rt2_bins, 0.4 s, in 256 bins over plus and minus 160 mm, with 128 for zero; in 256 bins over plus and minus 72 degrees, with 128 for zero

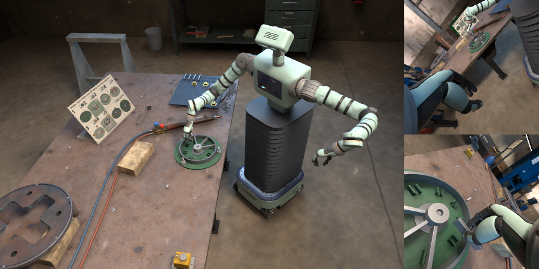R 577 -199 91, 5 -9 -99, 91 42 1, 3, tips 13 31 104, 17 47 105, 3 46 105. L 299 519 242, 0 0 -100, -64 77 0, 19, tips 13 -24 104, 18 -56 106, 3 -55 105. Base. Camera 1301 1001 1361, -42 -61 -67, -79 62 -7

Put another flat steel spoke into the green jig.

0 129 130 119 128 128 128 255 128 127 128 128 129 128 129 129 129 128 128 128 128 128 128 195 128 128 128 128 128 128 128 128 128 128 128 128
